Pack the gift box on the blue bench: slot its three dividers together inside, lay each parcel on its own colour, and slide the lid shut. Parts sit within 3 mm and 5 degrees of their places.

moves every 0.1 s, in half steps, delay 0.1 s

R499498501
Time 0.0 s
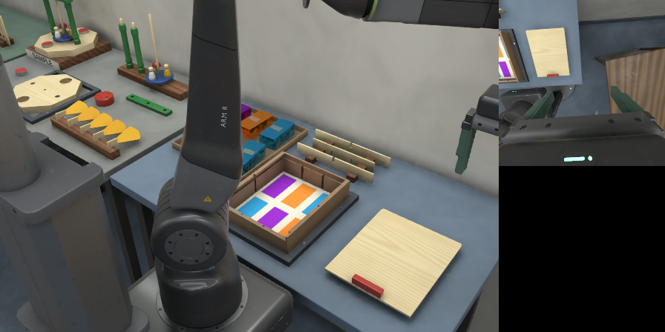C537 R583614387500600500577500436110e495533403

B499503500
B496511500
B492522500
B488534500
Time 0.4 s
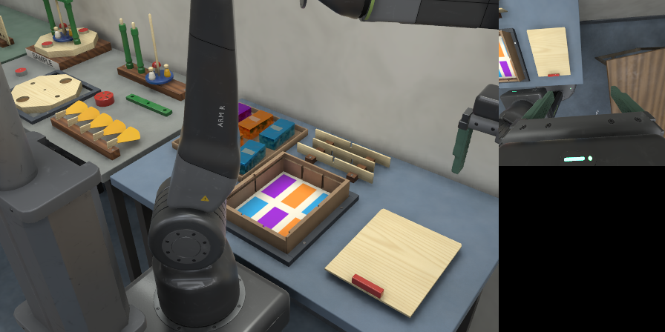C537 R579614389499600500577500436110e490533405

R493498501 B485543500
B482551500
B479557500
B478561500
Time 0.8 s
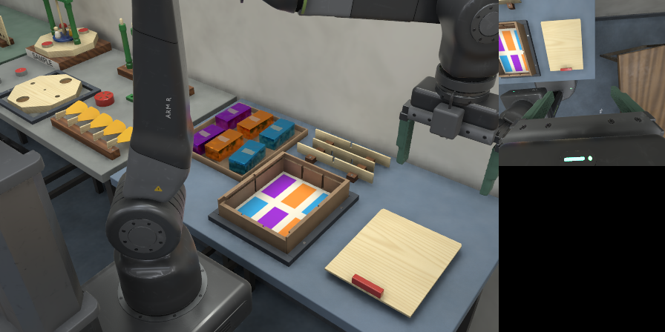C537 R558614396500600500577500436110e469533412

B478562500
B478562500
B478559500
B480555500
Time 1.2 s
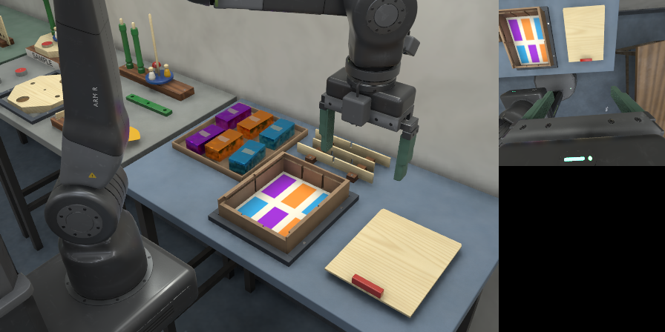C537 R531614406500600500577500436110e443533422

B482549500
B485541500
B489531500
B493521500
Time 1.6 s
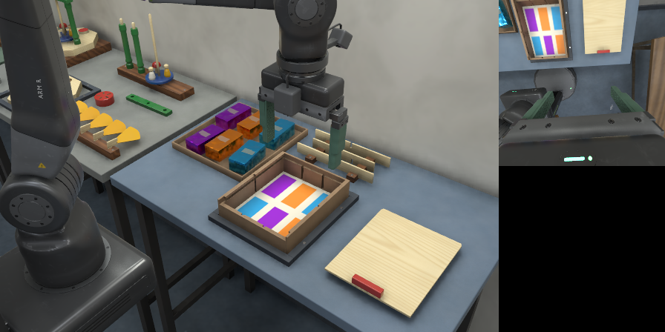C537 R513613412500600500577500436110e425533428

B497510500
hold
hold
hold
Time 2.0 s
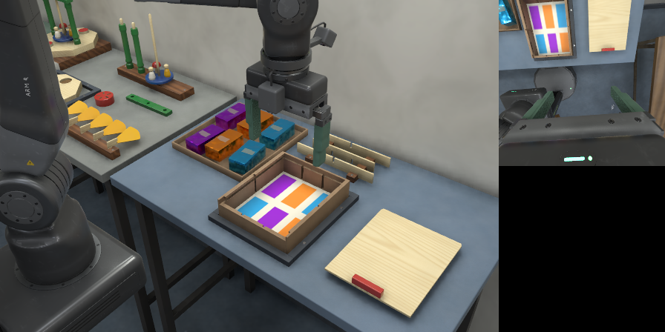C537 R511614413500600500577500436110e423533429

hold
hold
hold
R501506513500506500460
R505516528500512500460
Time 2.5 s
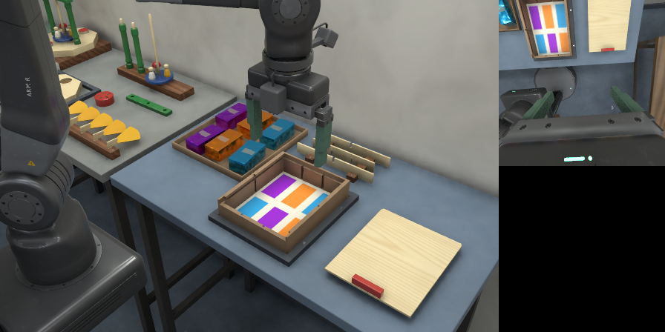C537 R511614413500600500577500436110e423533429

R512528547500522500460
R518538564500530500460
R523550584500538500460
R527560599500546500460
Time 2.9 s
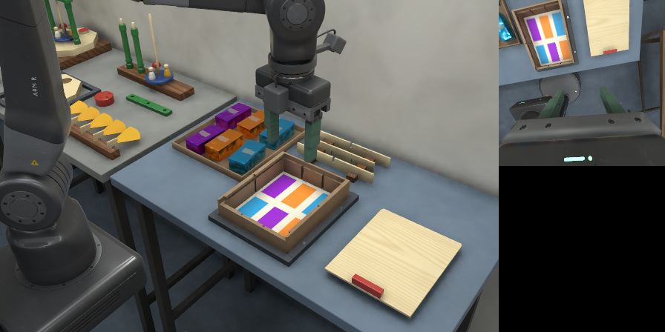C537 R514621425499600500564500423070e428534433

R528564609500550500460
R530566611501552499477
R530566611501552499500
R530568608501552499500
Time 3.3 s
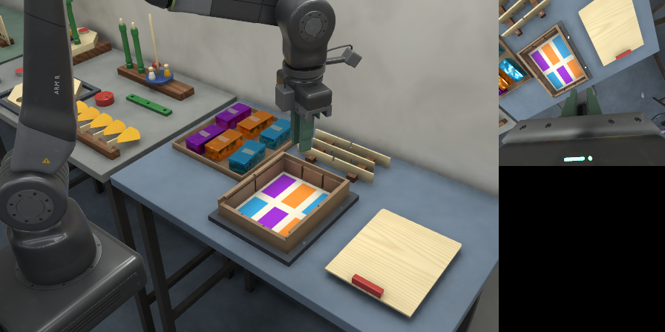C537 R521635447499600500531500405017e439538441

R531566609501552499500
R530566611501552499500
R530566611500552500500
R531566609501554499500
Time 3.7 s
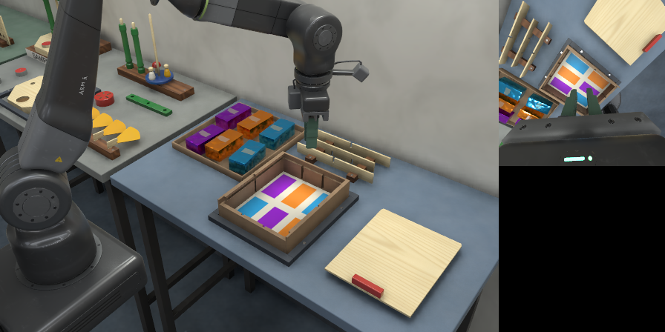C537 R528650471499600499493499400017e451547454

R530566608501554499500
R528566606501552499500
R528562604501550499500
R527558597501546499500
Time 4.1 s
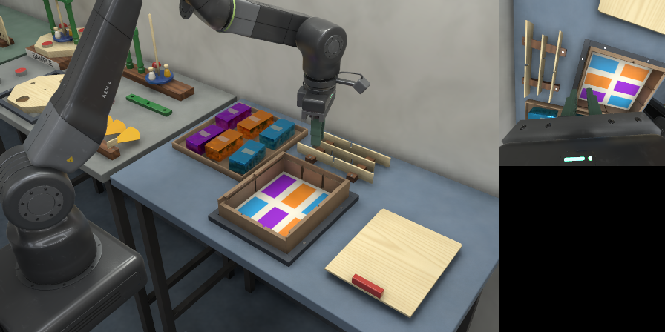C537 R535664494499600499456499410017e461559469

R522552577501536499500
R515548555501526499500
R508538528501516499500
R503530511
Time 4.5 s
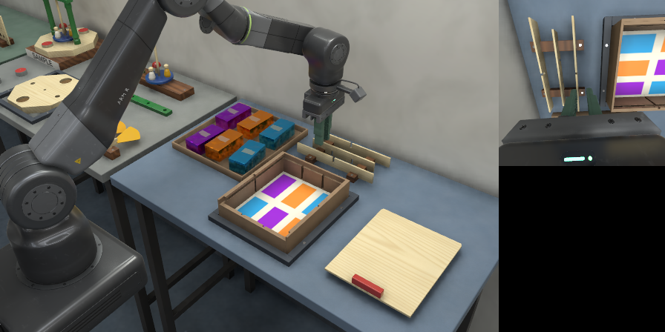C537 R539676509500600500435499424017e467569478

R500516503
R499506501500500500500
R499498499
hold
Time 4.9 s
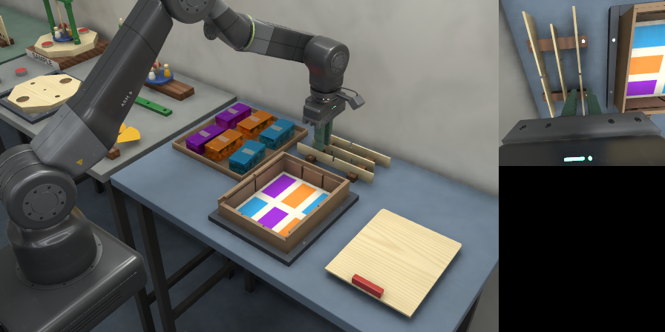C537 R539679510500600500434499425017e468570479

hold
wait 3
R497496500
hold
hold
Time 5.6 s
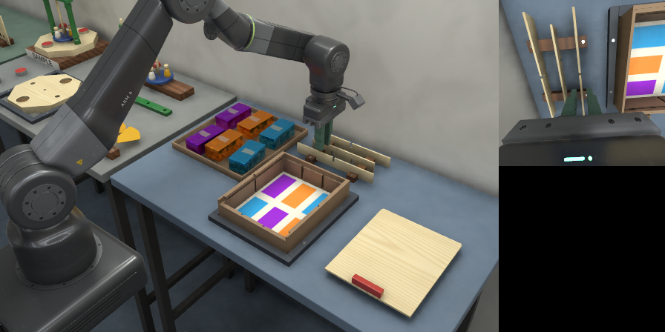C537 R539679510500600500434500425017e468570478

hold
R500512497
R503526497
R501534499
R500532500
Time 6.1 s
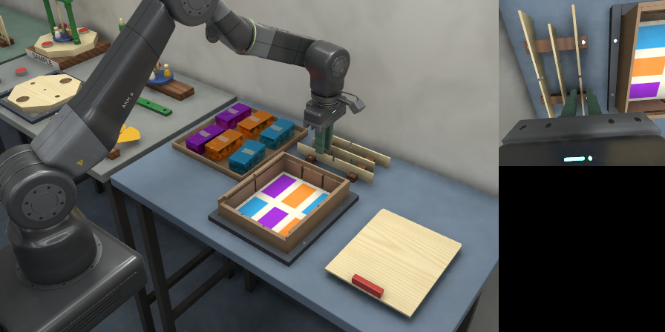C537 R540683510500600500434499425017e469573479

R497518500
hold
hold
R499498499501500499493
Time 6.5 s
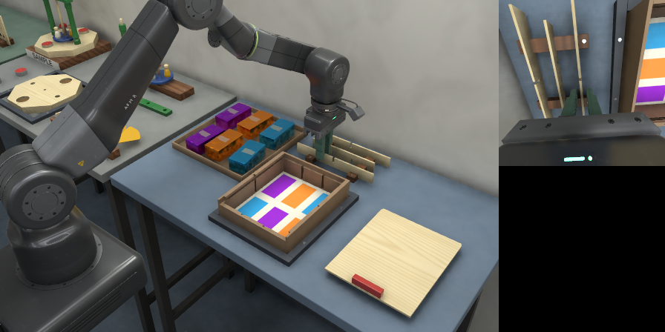C537 R540686510500600500434500425017e470574480

hold
hold
hold
R497498500500500500496
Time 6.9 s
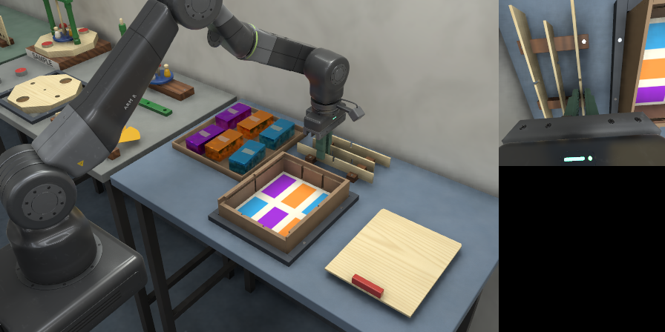C537 R540686510500600500434500425010e470574480

hold
R497498500500500500497
hold
hold
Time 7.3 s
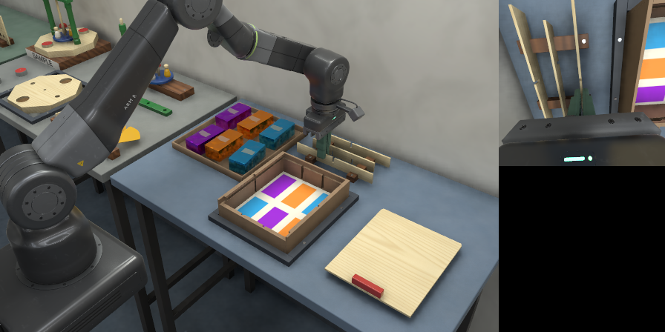C537 R540686510500600500434500425003e470574480

R499486499500500500504
R499470499
R499444499
R493428496500496500500
R478430477500476500500
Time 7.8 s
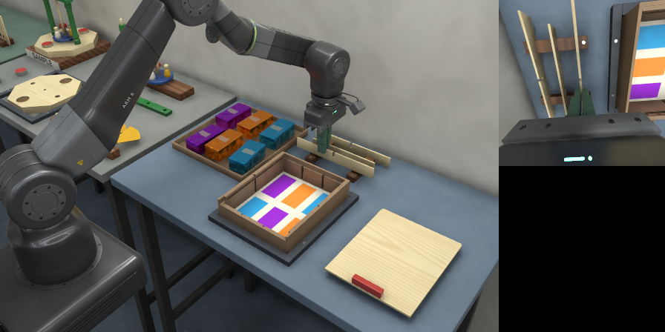C537 R540678510500600500434500424003e467569477

R461448457500456500500
R451472444500442500500
R446490438500436500500
R444496434499434501500
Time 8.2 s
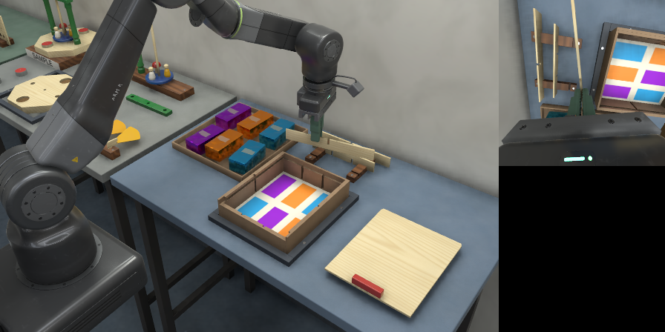C537 R532669500500600501464501407003e459558470

R444496434497432500500
R444498437499432499500
R443498438500434500500
R443498436500434500500
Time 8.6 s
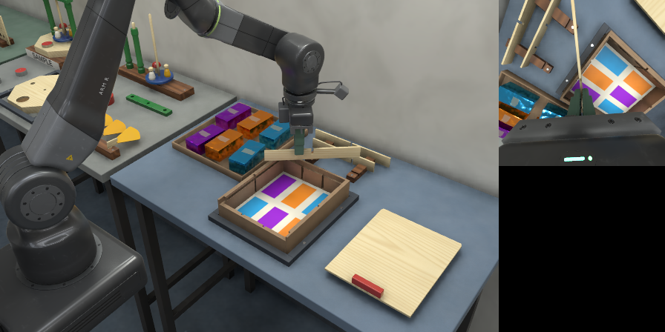C537 R522669488500600500507500400003e454551464

R444498437500432500500
R446496438499434501500
R450498443499440501500
R460502453500452500500
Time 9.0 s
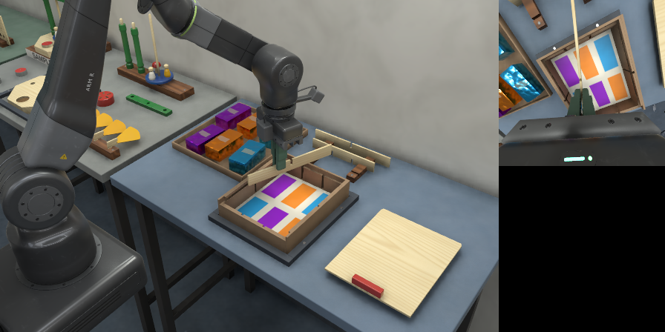C537 R509668473500600500558500418003e445544455

R469506466500464500500
R482512481499478499500
R492516491
R496510499500498500500
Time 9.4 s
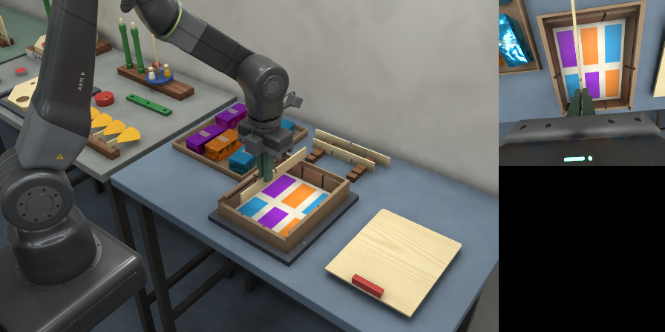C537 R503670467500600500575500434003e444543453

hold
R499498499
hold
hold
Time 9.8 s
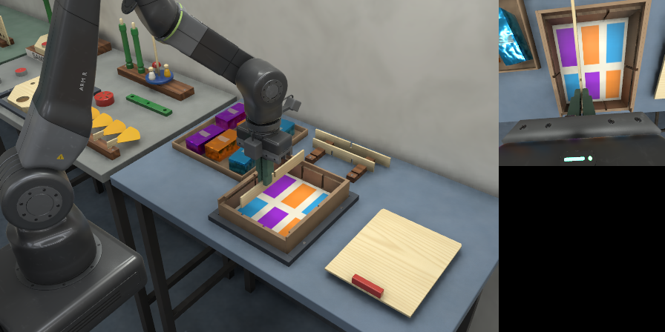C537 R503671467500600500575500434003e444543453

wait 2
R497502500
R497506500
R499510499
R499512499
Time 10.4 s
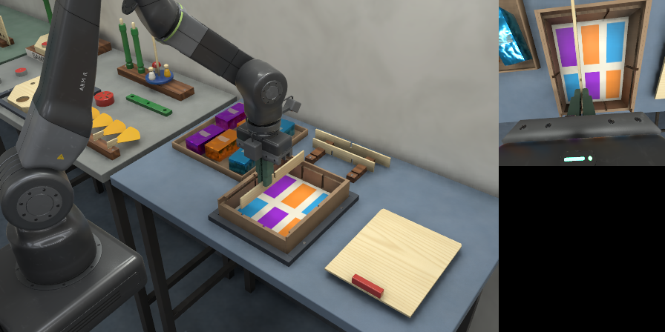C537 R503672467500600500575500434003e445543454

R499514499
R497516500
R497520500
R497526500
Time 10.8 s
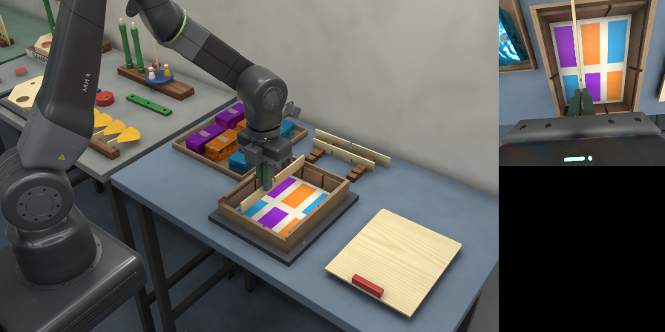C537 R503676467500600500575500434003e447545455

R497534500
R499538499
R499532499
R499524499
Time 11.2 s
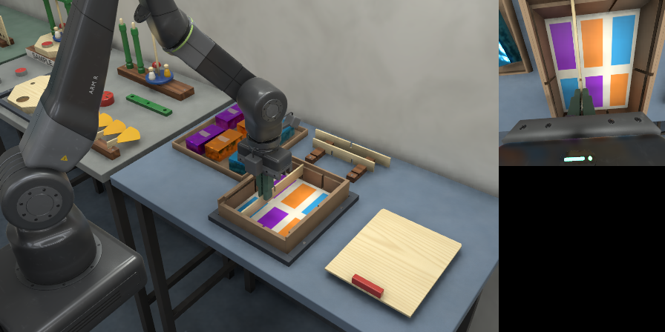C537 R503683467500600500575500434003e452548458

R497512500
R497504500
hold
hold
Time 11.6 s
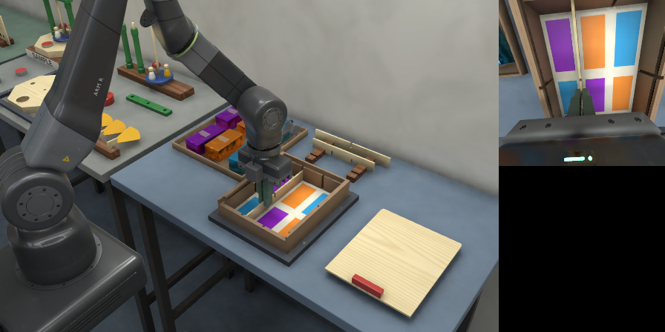C537 R503686467500600500575500434003e454549459

hold
R499500499500500500515
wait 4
R497498500
hold
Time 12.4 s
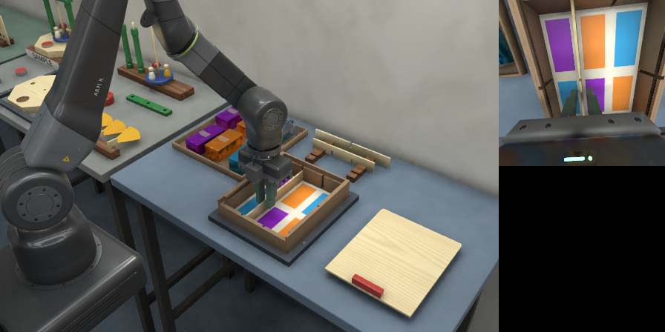C537 R503686467500600500575500434018e454549459

hold
hold
hold
hold
R499486499
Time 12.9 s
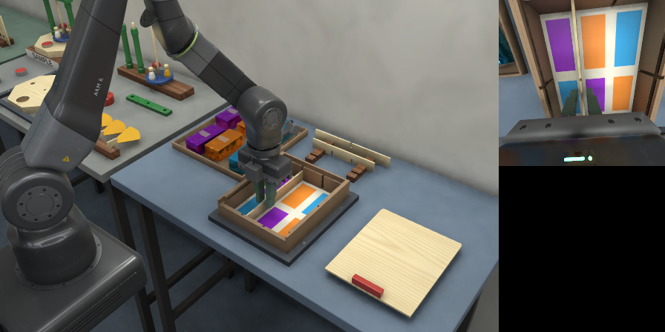C537 R503686467500600500575500434018e454549459

R500472500
R501448504500502500500
R508434511500508500500
R529446536500528500500
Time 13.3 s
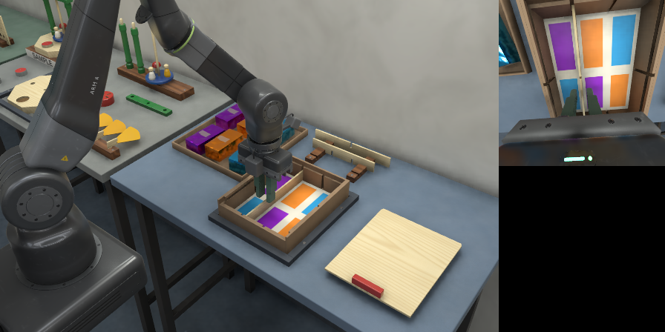C537 R504678468500600500574500433018e448545456

R550470560500548500500
R564490577500560500500
R570498583500564500500
R571502584500566500500
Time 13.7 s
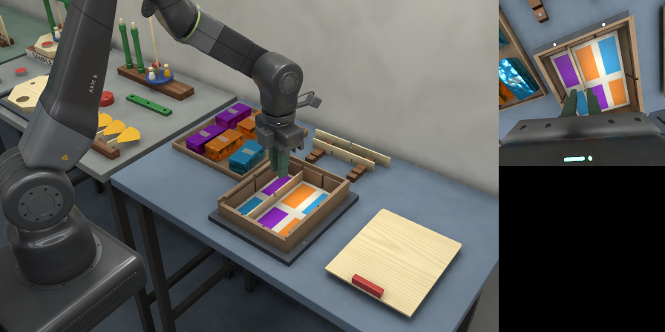C537 R515672481500600500546500411018e453550462

R571502584500566500500
R571502584501566499500
R571502584501566499500
R571500584501566499500
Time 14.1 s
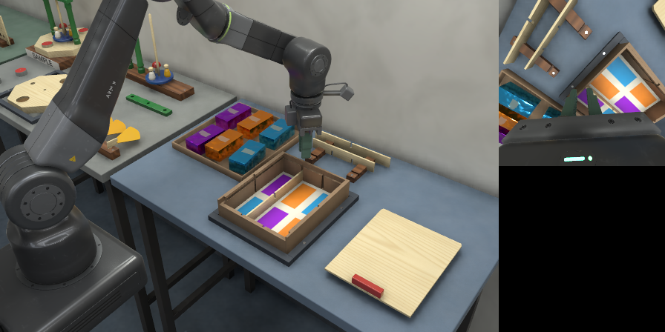C537 R529673497499600499505500400018e460559470

R571500582501566499500
R567500580501562499500
R561502574500558500500
R550508560500548500500
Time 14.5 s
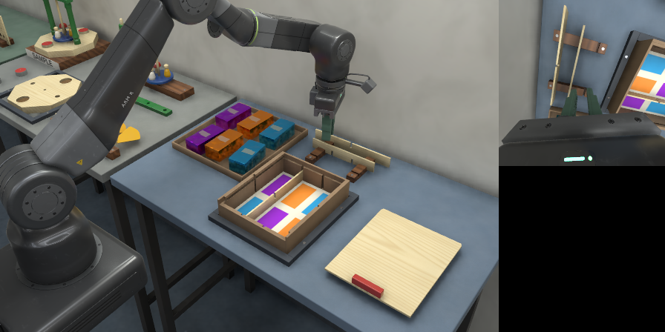C537 R546674517499600500453499412018e471577482

R536516543501536499500
R521520524501520499500
R507522510501508499500
R500514503
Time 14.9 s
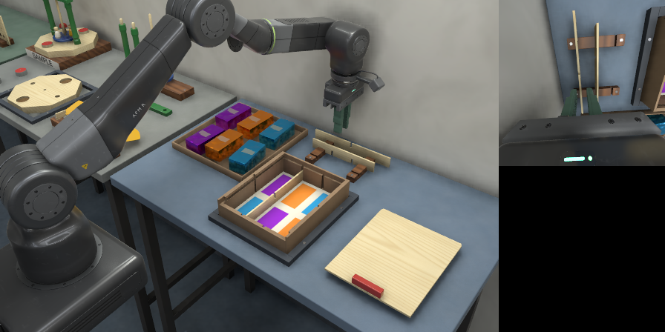C537 R553677525499600500434499425018e475587486

hold
hold
hold
hold
R499512499
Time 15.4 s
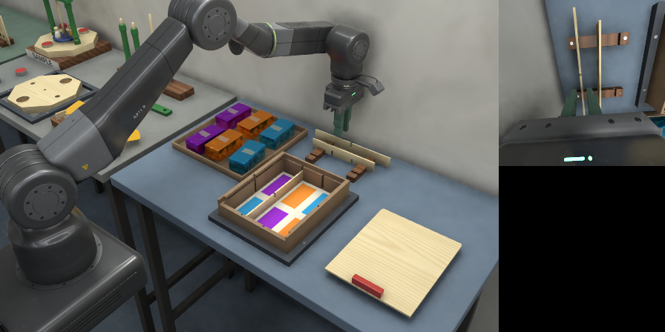C537 R553679525500600500434500425018e475587486

R499526499
R499534499
R499530499
R499520499
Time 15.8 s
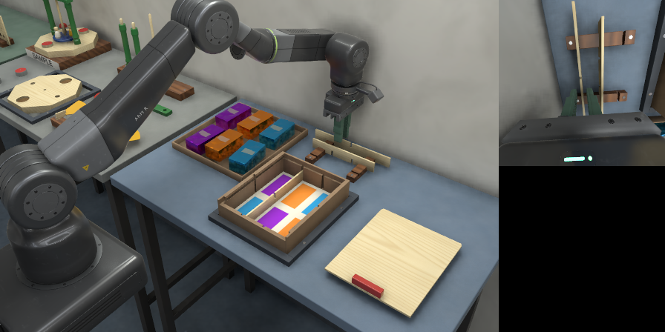C537 R553685525500600500434500425018e477590487

hold
hold
R497496500500500500493
hold
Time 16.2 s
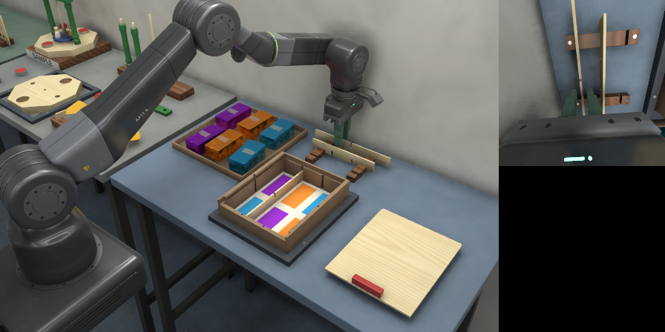C537 R553686525500600500434500425018e477590487

hold
R499498499
R499498499499500499496
hold
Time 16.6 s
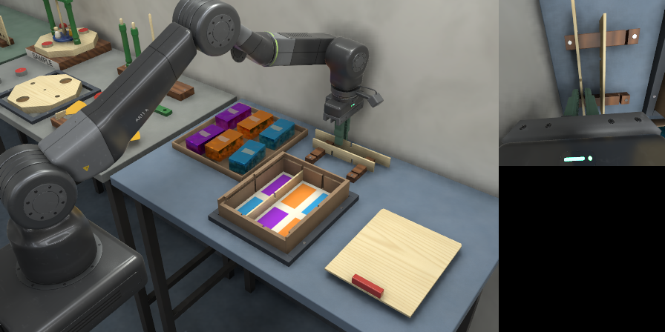C537 R554686525500600500434500425004e477590488

R497498500500500500497
hold
hold
hold
R497486500
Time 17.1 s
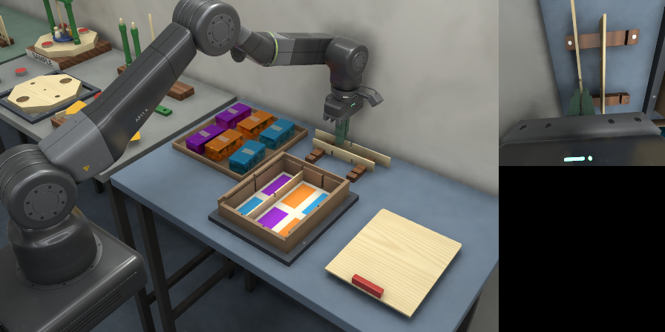C537 R553686525500600500434500425003e477590488

R497468500500500500504
R497440497
R493422490500494500500
R479430464500476500500
